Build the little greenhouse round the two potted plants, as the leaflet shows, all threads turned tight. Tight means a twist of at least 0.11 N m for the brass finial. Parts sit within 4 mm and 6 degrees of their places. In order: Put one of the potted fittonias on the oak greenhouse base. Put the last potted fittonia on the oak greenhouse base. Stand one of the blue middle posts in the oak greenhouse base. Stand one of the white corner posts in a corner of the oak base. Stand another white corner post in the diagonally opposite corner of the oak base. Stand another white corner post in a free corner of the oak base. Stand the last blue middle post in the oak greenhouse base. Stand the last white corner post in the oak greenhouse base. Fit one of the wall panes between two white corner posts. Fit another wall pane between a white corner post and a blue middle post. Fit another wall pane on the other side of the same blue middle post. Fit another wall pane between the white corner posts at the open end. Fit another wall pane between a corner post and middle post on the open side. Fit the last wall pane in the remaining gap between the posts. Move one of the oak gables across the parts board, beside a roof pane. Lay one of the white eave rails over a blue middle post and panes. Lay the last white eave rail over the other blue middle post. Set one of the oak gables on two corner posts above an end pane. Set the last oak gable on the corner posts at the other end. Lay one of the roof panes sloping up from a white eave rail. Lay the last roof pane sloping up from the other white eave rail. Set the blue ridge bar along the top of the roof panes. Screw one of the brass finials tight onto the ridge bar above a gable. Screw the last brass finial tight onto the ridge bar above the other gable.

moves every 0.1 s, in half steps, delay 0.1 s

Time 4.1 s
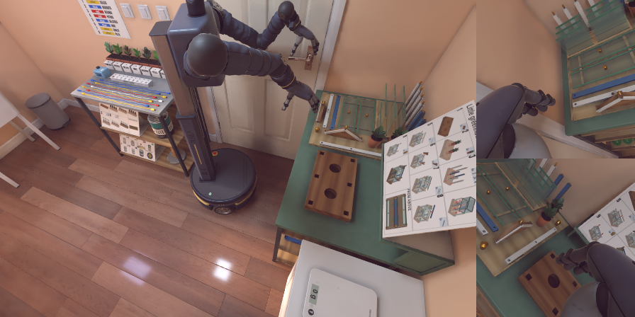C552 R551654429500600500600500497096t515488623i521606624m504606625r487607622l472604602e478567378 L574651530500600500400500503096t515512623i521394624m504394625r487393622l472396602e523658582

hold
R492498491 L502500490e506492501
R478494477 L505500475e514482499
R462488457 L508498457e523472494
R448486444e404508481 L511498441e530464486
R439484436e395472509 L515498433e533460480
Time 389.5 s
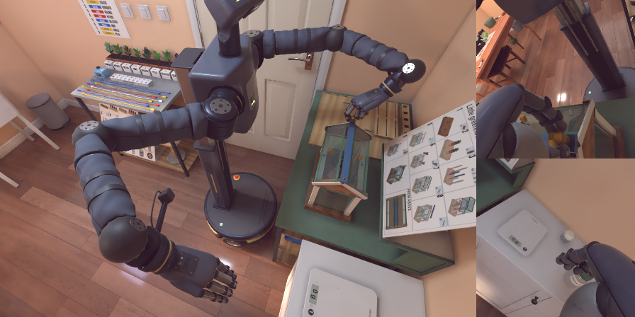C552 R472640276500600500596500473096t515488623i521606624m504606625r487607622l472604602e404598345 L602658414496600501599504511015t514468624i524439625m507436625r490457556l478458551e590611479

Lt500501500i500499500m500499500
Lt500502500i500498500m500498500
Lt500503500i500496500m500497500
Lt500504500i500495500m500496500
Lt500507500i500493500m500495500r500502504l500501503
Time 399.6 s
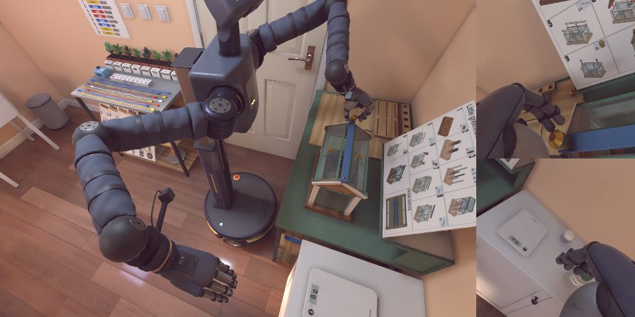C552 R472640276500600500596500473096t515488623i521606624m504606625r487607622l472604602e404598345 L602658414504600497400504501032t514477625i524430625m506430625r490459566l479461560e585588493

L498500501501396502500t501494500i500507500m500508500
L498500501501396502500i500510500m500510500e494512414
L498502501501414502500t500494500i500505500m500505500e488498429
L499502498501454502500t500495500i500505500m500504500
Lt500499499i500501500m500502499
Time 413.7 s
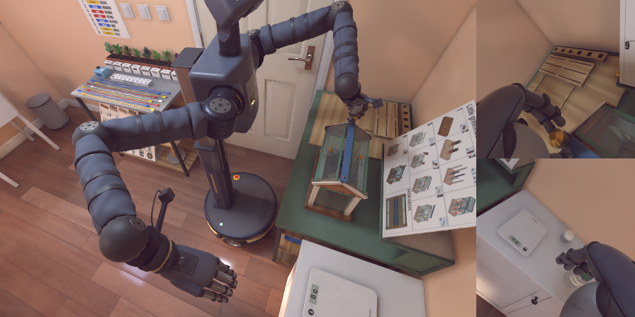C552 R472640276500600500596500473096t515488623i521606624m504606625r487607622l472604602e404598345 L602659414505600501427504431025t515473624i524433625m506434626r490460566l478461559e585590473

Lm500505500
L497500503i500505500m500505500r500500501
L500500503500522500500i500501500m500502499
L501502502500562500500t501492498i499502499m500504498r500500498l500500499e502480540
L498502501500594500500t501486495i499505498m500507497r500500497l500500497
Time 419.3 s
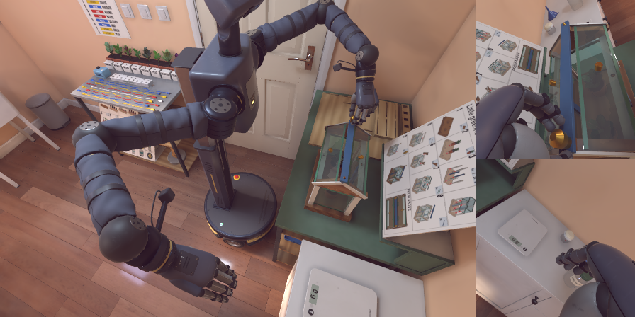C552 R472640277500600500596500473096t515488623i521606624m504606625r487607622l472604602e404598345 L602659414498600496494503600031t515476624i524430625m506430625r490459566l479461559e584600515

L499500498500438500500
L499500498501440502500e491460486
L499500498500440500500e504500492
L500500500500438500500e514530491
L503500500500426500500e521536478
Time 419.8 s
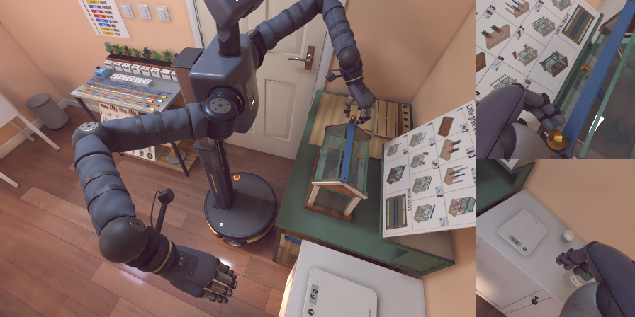C552 R472640276500600500596500473096t515488623i521606624m504606625r487607622l472604602e404598345 L601659414500600496442503581031t515476624i524430625m506430625r490459566l479461560e581588514

L502500499500412500500
L502498496500402497500
L499500496502400499500e516482404
L499500496502400499500
L500500500502400499500t500499500i500501500m500502500e502480392
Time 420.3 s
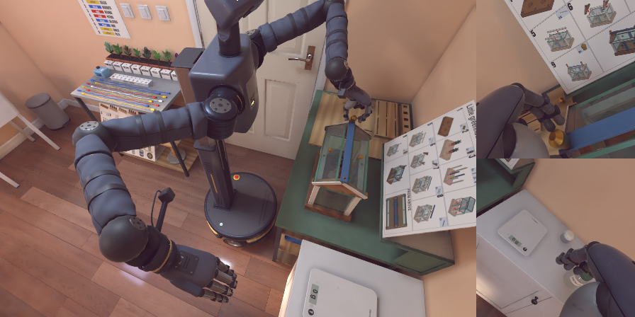C552 R472640276500600500596500473096t515488623i521606624m504606625r487607622l472604602e404598345 L602659414503600497401503511031t515476624i524430625m506430625r490459566l479461560e586591499

L500500500502428499500t500496500i500505500m500505500
L500500500503468500500m500505500
Lt500496500i500505500m500505500
Lt500496500i500505500m500505500
L500500503i500505500m500506500
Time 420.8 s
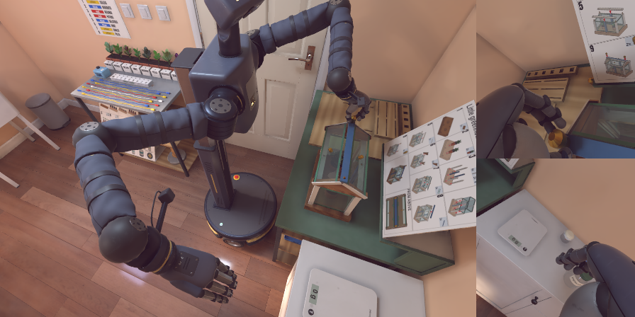C552 R472640276500600500596500473096t515488623i521606624m504606625r487607622l472604602e404598345 L602659414504600500405504470022t515472624i524436625m506435626r490459566l479461560e586589483

Lt500496500i500505500m500503500
Lt500501500i500505500m500500499
Li500505500
Lt500494499i499502499m500505498
Lt501486497i499504498m500509498r500500497l500500498
Lm500508498l501500497
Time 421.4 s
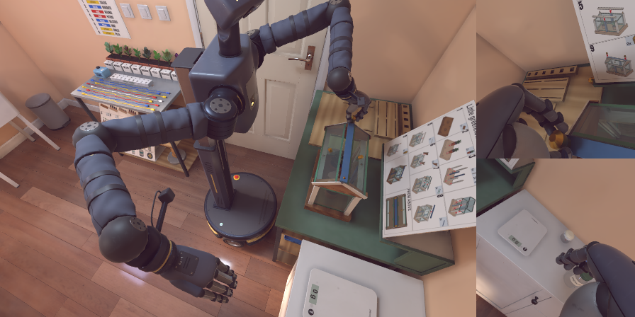C552 R472640276500600500596500473096t515488623i521606624m504606625r487607622l472604602e404598345 L602659414504600500405504470017t515472624i524442626m506438625r490459566l479461560e586589483

Lt501486496i499505498m499508497r500500497
Lt501486496i499506498r500500497l501499497
L500500500500502500500m499509496r500500497
L500500500498532501500t501485495l500500498e498492533
L498500501498574501500r500500497l500500498
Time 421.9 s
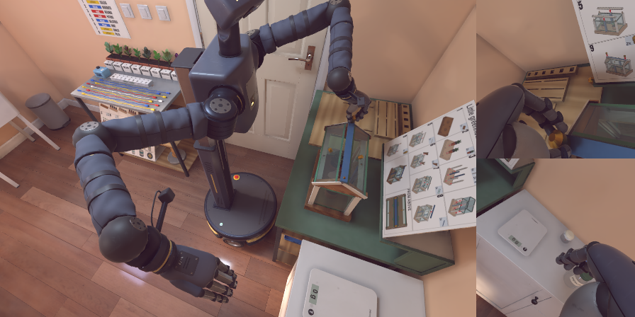C552 R472640276500600500596500473096t515488623i521606624m504606625r487607622l472604602e404598345 L602659414504600500405504470014t515469624i524442625m506438626r490459562l479460556e586589483

L498500504500600500500t501483494m500510496l500500498
L499500506500606500500t500482494i498507497r500499497l500499498e490516610
L501500504498602501500t500481493i498508497m500511495l500499498
L500500503498594501500e481510578
L500500500498586501500r499499499l500499499e482500557
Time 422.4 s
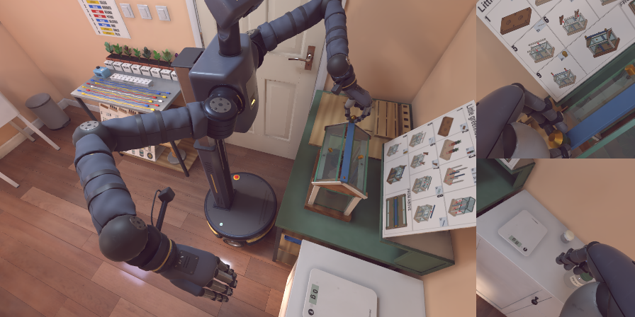C552 R472640277500600500596500473096t515488623i521606624m504606625r487607622l472604602e404598345 L602659414502600497414503551014t516469624i523442625m506439625r490459557l479459552e584591506

L500500500498576501500t500481494l500499499
L501500502498568501500
L503500503497566500500
L503500500497566500500e510558512
L502500499498568501500e517586504
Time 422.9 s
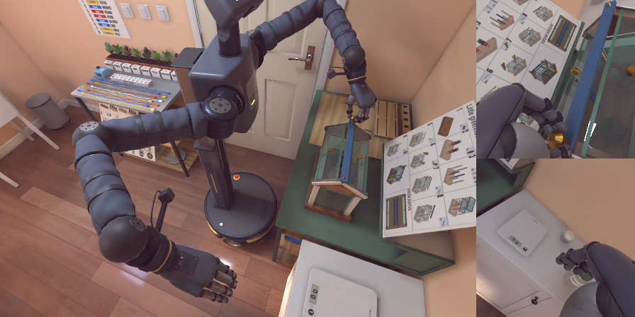C552 R472640276500600500596500473096t515488623i521606624m504606625r487607622l472604602e404598345 L602659414499600496467503594014t516469624i523442625m506439625r490458556l478458551e582594516

L500500500500570500500e520596486
L501500502500582500500e522590464
L501500502500598500500t499481493r500499499
L502500499500606500500
L500500497500608500500e522512398
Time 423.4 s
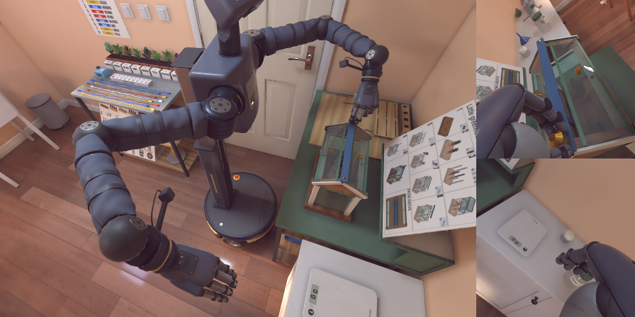C552 R472640277500600500596500473096t515488623i521606624m504606625r487607622l472604602e404598345 L602659415497600497538504592014t516469624i523442625m506439625r490458556l478458551e587616510

L500500497500610500500e518494387
L502500499502610499500e511482382
L502500499502608499500
L500500497503608497500e492470387
L500498497503606497500t498481494i499507498e484442399
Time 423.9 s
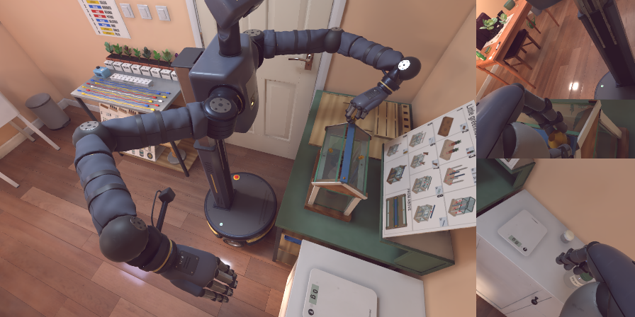C552 R472640277500600500596500473096t515488623i521606624m504606625r487607622l472604602e404598345 L602659415495600500596505528014t516469624i523442625m506439625r490457556l478458551e590616482

L500498497503602497500e476422411
L500498500503574497500e479434437
L501498502503534497500t495482494
hold
Lt492482494i498509497
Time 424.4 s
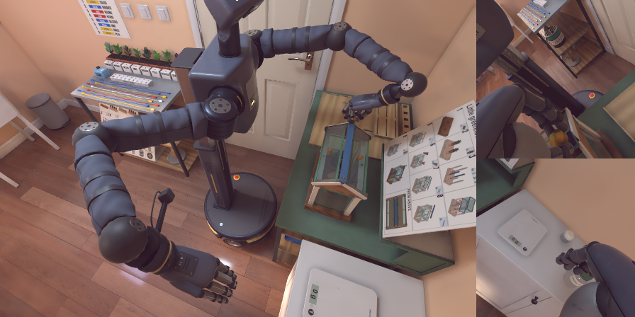C552 R472640276500600500596500473096t515488623i521606624m504606625r487607622l472604602e404598345 L602659414497600503586504449013t519468624i524441626m506440625r490457556l478458551e586603464

hold
hold
hold
hold
Lt491482493
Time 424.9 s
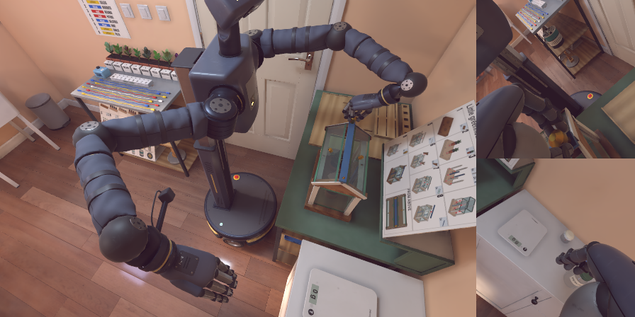C552 R472640276500600500596500473096t515488623i521606624m504606625r487607622l472604602e404598345 L602659414498600504586504449014t519469624i523441625m505440625r490457556l478458551e586603463

L498498501
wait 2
Lt494483494i499508497m500509496
Lt496492498i500504499m500505499
Lt500501500i500499500m500499500
Lt500502500i499498500m500498500
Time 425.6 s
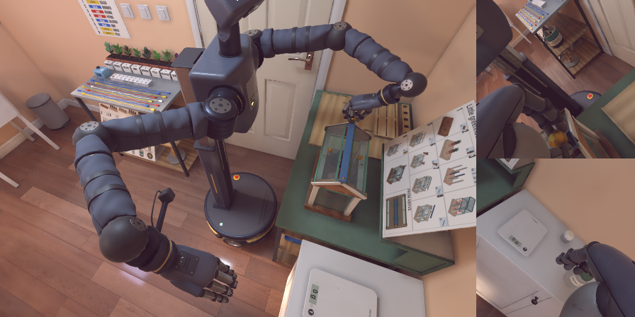C552 R472640276500600500596500473096t515488623i521606624m504606625r487607622l472604602e404598345 L602659414498600504586504449014t518469624i524441625m505439625r490457556l478458551e586603463

Lt499503500i499497500m500497500
Lt499503500i500496500m500497500
Lt498507500i500489500m500492500r500501502l500501502
Lt498505500i500491500m501493500r500501504l500501503
Li500494500r500503505l501502506
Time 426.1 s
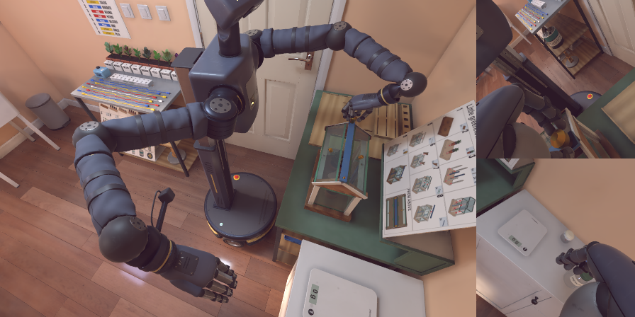C552 R472640276500600500596500473096t515488623i521606624m504606625r487607622l472604602e404598345 L602659414498600504586504449022t518473625i523437626m505436625r490457556l478458551e586602463

Lr500501506l500501504
Lt499500500
Lr500500504l500500502
Lr500500502
Lr500500502l501500502
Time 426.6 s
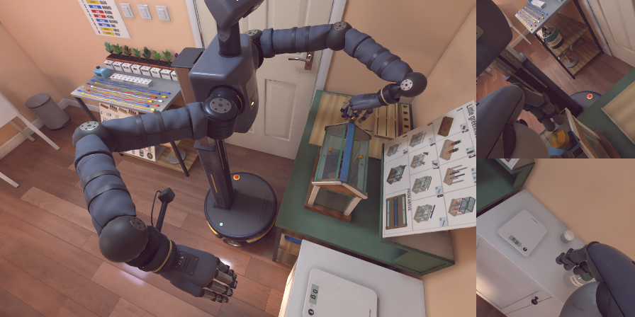C552 R472640276500600500596500473096t515488623i521606624m504606625r487607622l472604602e404598345 L602659414498600504586504449033t515477625i523429626m506429626r490460564l478460557e586602463

hold
Lr500500501
L498500501500482500500l500501501
L498500501500452500500e509500526
L501500502500432500500
L503500503500426500500t500498500i500501500m500501500
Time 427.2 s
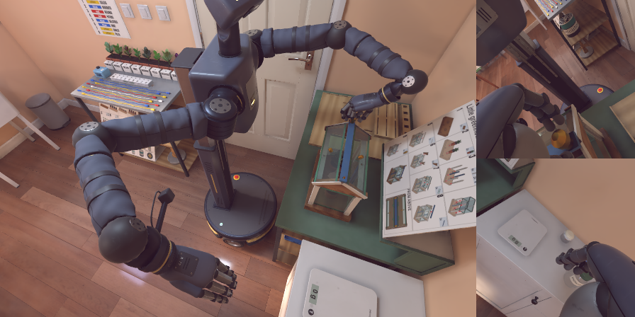C552 R472640276500600500596500473096t515488623i521606624m504606625r487607622l472604602e404598345 L602659414497600503595504469033t515477625i523429626m506429626r490460566l478461559e587603466

L500500503498446501500t500494500i500506500m500505500l501500500e509496545
L500498503498476501500
Lt500495500i500506500m500506500
Lt500495500i500506500m500506500
L499500498500500500500i500506500m500506500
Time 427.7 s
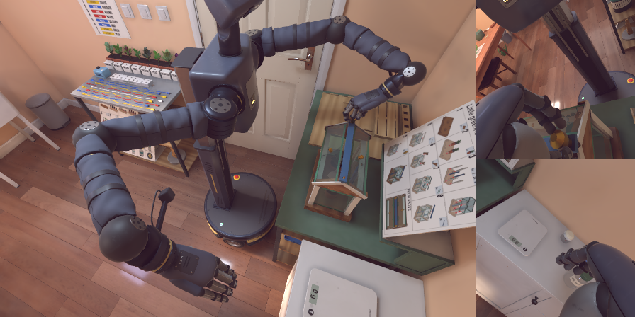C552 R472640276500600500596500473096t515488623i521606624m504606625r487607622l472604602e404598345 L602659415496600502600504501021t515472625i523436626m506435626r490460566l479461559e589602475

Lt499501500i500506500m500506500
Lt499497499i500502499m500501499
Lt500488497i499504498m500503498r500500499l500500499
Lt502480494i499506498m500506497r500500497l500500497
Lt502477493i499509497m500509496l501500497
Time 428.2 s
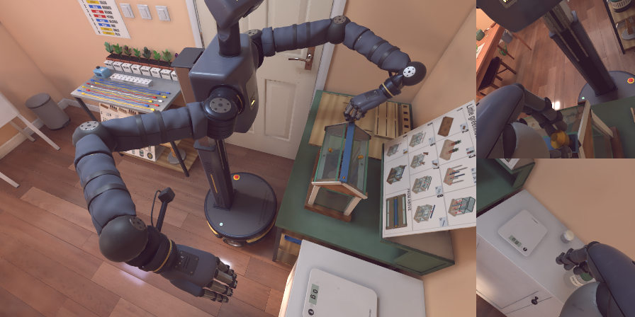C552 R472640277500600500596500473096t515488623i521606624m504606625r487607622l472604602e404598345 L602659415496600502600504501016t515470625i524440625m506439625r490460565l479461559e589602475

Lt502479493r500500497
Li498511496m499511495r500500497l501499498
L500500500500518500500l500500498
L500500500500546500500r500500497l500500498
L499500498500564500500m500510496r500500497l500500498
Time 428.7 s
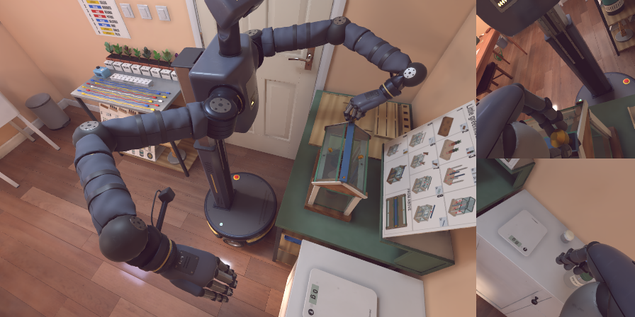C552 R472640277500600500596500473096t515488623i521606624m504606625r487607622l472604602e404598345 L602659415496600502600504491014t517469624i524440625m506440625r490460561l479461555e588602474

L500500497500568500500e488498451
L500500500500552500500t497480493m500507497r500499497l500499498
hold
Lt492480493
hold
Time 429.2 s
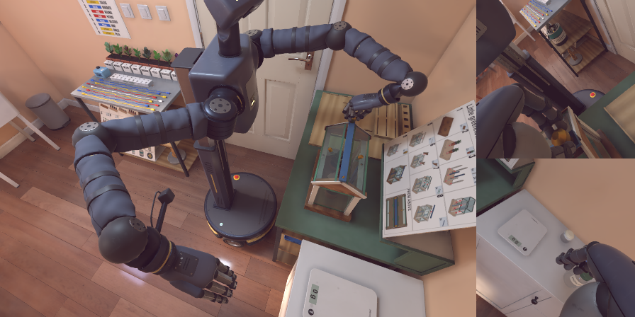C552 R472640276500600500596500473096t515488623i521606624m504606625r487607622l472604602e404598345 L602659414497600503588504452013t522468624i524439626m505442625r490459557l479460552e586603464

Lt491480493r500499499l500499499
L500500500502502499500
Lt490480493r499499499l500499499
hold
Lt489480492r499499499
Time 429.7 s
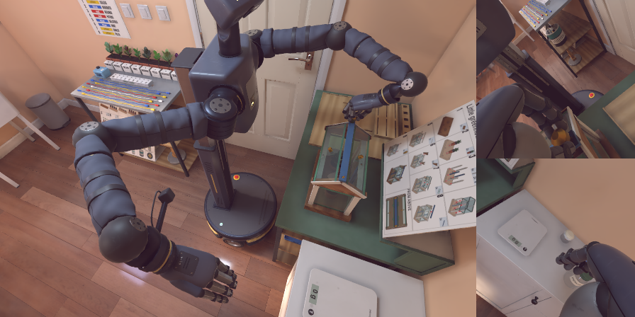C552 R472640276500600500596500473096t515488623i521606624m504606625r487607622l472604602e404598345 L602659414498600504587504452013t521468624i524439626m505441625r490458556l478459551e586603464

hold
Lt495487496i499508498m501505498r500499500
Lt498496499i500502499m500502499r500500501
Lt501501500i500499500m500499500r500501500
Lt500502500i499498500m500498500
Lt499503500i499497500m500496500
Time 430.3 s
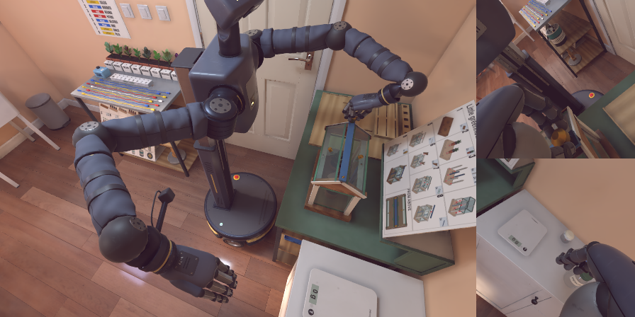C552 R472640276500600500596500473096t515488623i521606624m504606625r487607622l472604602e404598345 L602659414498600504587504452015t522469624i525438626m505441625r490458556l478458551e586603464

Lt499504500i500495500m500495500r500500501l500500501
Lt496508500i500492500m500490500r500500503
Lt495506500m501492500r500501503l501502505
Lm501495500r500501506l501503505
Lt497500500l501502505
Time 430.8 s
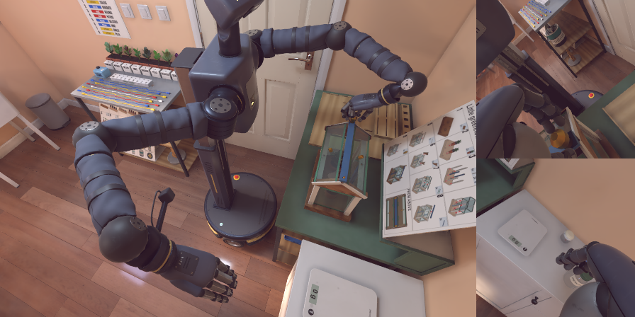C552 R472640276500600500596500473096t515488623i521606624m504606625r487607622l472604602e404598345 L602659415498600504587504451032t518477625i524430626m505430625r490459558l478459552e586603464

Ll500500504
Lr500500502
Lr500500502
Lr500500502l501500501
Lr500500502
L500496500
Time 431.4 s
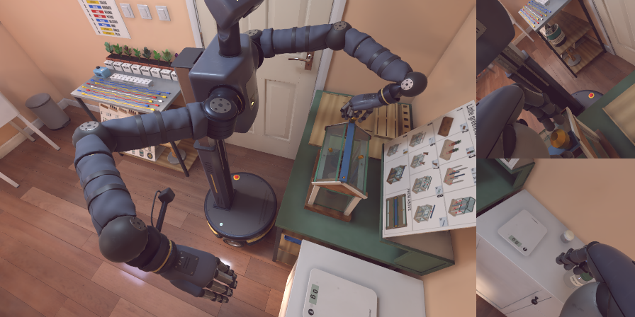C552 R472640276500600500596500473096t515488623i521606624m504606625r487607622l472604602e404598345 L602659415498600504587504451033t515477625i524429626m506429625r490460564l478461559e586603464

L500480500e496484501
L500462500e492466496
L498444501e484440490
L498434501e474428485
L500440500e473436483
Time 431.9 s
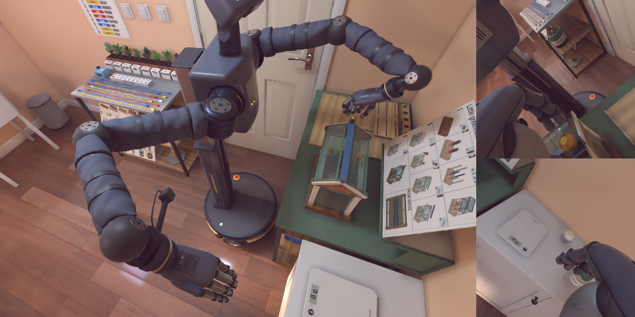C552 R472640276500600500596500473096t515488623i521606624m504606625r487607622l472604602e404598345 L602652415498600504587504451033t515477625i524429626m506429625r490460566l479461559e585595463

L500458500e478454482
L500480500e487476490
Le496494498
hold
hold
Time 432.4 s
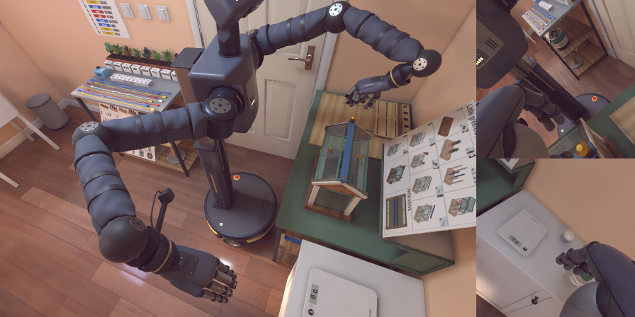C552 R472640276500600500596500473096t515488623i521606624m504606625r487607622l472604602e404598345 L602642414498600504587504451033t515477625i524429626m506429625r490460566l479461559e580585460

L500500500
hold
B500500495
B500500483
B500500467
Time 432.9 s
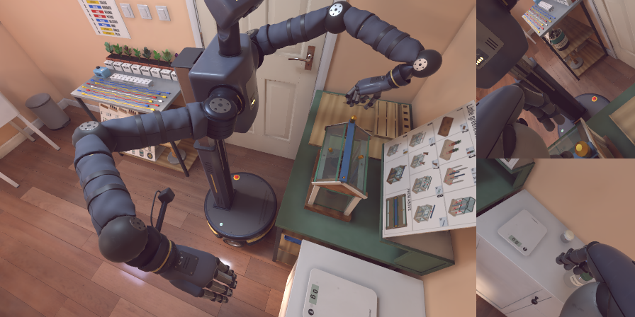C552 R472640276500600500596500473096t515488623i521606624m504606625r487607622l472604602e403598345 L602642414498600504587504451033t515477625i524429626m506429625r490460566l479461559e580585459

R494500499 L497500497 B500500452
B500500440
B500500432
B500500429
B500500431
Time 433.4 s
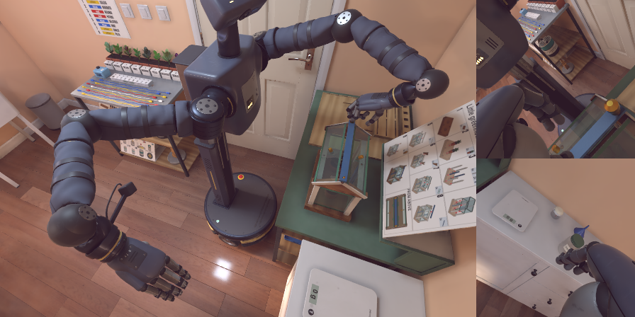C552 R442640280500600500590500456096t515488623i521606624m504606625r487607622l472604602e388598360 L596642391499600504577504436033t515477625i524429626m506429625r490460566l479461559e582585439

B500500437
B500500446
B500500458
B500500474
B500500490
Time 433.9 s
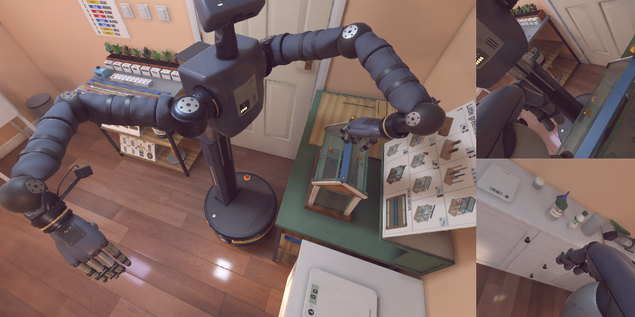C552 R408640291500600500578500437096t515488623i521606624m504606625r487607622l472604602e373598381 L583642366500600505561504421033t515477625i524429626m506429625r490460566l479461559e580585416

R506498501 L505500503
hold
hold
hold
hold
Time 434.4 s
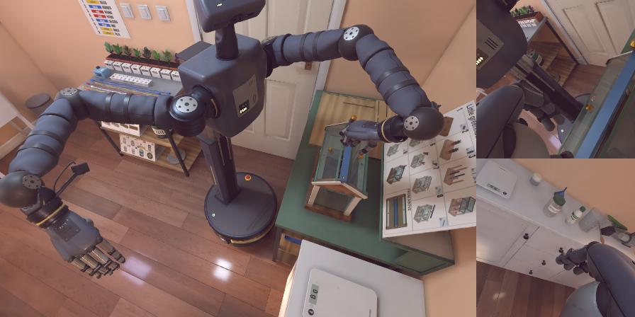C552 R407640292500600500577500436096t515488623i521606624m504606625r487607622l472604602e372598383 L582642364500600504559504420033t515477625i524429626m506429625r490460566l479461559e580585414

hold
hold
L503500503t500501500
L511502514500492500500i500499500m500499501
L521506529500484500500e536508538
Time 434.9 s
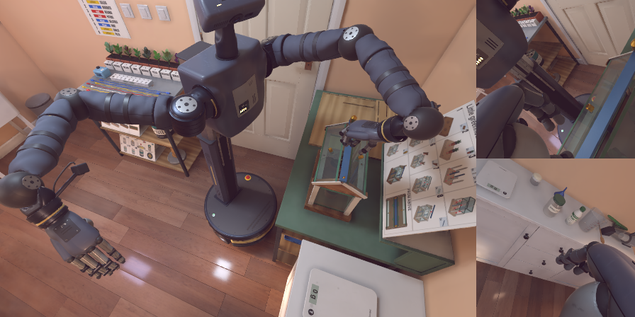C552 R407640292500600500577500436096t515488623i521606624m504606625r487607622l472604602e372598383 L582642364500600505559504420033t515477625i524429626m506429625r490460566l479461559e580585415

L534508547500476500500m500499500e557516559
L544510557498470501500e560516572
L548510561498464501500e550504576
L544512560500462500500e540498573
L539508553500462500500e533498571
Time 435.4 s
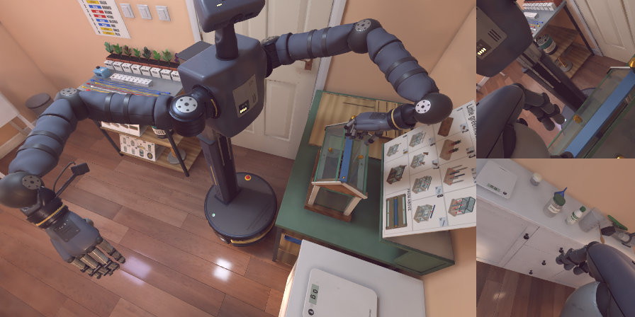C552 R407640292500600500577500436096t515488623i521606624m504606625r487607622l472604602e372598383 L591645376499600504577504436035t515478625i524428626m506428625r490460566l479461559e593587430

L538508549500462500500
L540508548500464500500e530516571
L540510548500464500500
L541510547500462500500
L540510542500462500500
